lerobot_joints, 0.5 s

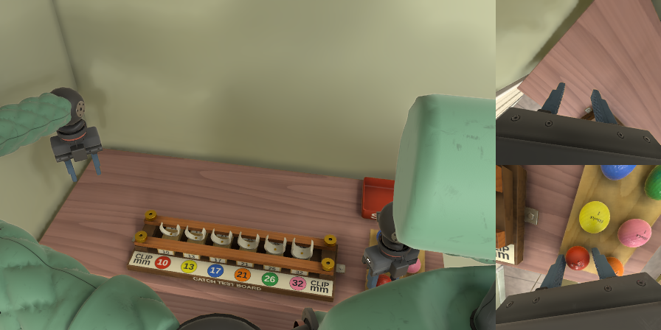R joints 41 44 -69 128 -126 97 59, 517 -120 31, 0 1 -100, 26 -96 -1, 50. L joints 100 61 -121 82 98 -68 -142, 827 587 140, 0 0 -100, 33 -94 0, 50. Torso joints 811. Base. Camera -148 223 1022, 74 -4 -67, -6 -100 -1
{"right_j1.pos": 40.9, "right_j2.pos": 44.5, "right_j3.pos": -68.8, "right_j4.pos": 128.3, "right_j5.pos": -126.2, "right_j6.pos": 97.0, "right_j7.pos": 59.4, "right_grip.pos": 45, "left_j1.pos": 99.9, "left_j2.pos": 60.8, "left_j3.pos": -120.8, "left_j4.pos": 82.1, "left_j5.pos": 98.2, "left_j6.pos": -68.2, "left_j7.pos": -142.3, "left_grip.pos": 45, "t1.pos": 810.5, "forward.pos": 0.0, "left.pos": 0.0, "turn_left.pos": 0.0}

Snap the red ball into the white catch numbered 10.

{"right_j1.pos": 41.7, "right_j2.pos": 44.3, "right_j3.pos": -68.2, "right_j4.pos": 129.2, "right_j5.pos": -125.0, "right_j6.pos": 98.2, "right_j7.pos": 60.0, "right_grip.pos": 29, "left_j1.pos": 99.9, "left_j2.pos": 60.8, "left_j3.pos": -120.8, "left_j4.pos": 82.1, "left_j5.pos": 98.2, "left_j6.pos": -68.2, "left_j7.pos": -142.3, "left_grip.pos": 45, "t1.pos": 810.6, "forward.pos": 0.0, "left.pos": 0.0, "turn_left.pos": 0.0}
